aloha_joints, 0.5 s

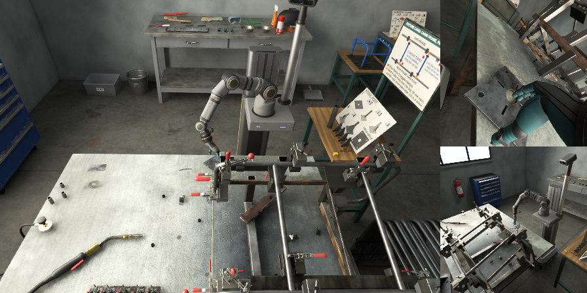R joints 71 61 6 89 39 51 -141, 303 -313 28, 0 0 -100, 73 68 0, 75, tips 13 -4 104, 18 83 105, 3 85 105. Torso joints 571. Base. Camera 1550 -329 1198, -76 3 -66, 1 100 3
[1.237, 1.073, 0.105, 1.547, 0.676, 0.894, -2.457, 0.94, 0.013, -0.004, 0.104, 0.018, 0.083, 0.105, 0.003, 0.085, 0.105, 0.571, 0.000, 0.000, 0.000]

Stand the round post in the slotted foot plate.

[1.077, 0.726, 0.125, 1.703, 0.647, 1.008, -2.258, 0.93, 0.013, -0.004, 0.104, 0.018, 0.083, 0.105, 0.003, 0.083, 0.105, 0.570, 0.000, 0.000, 0.000]
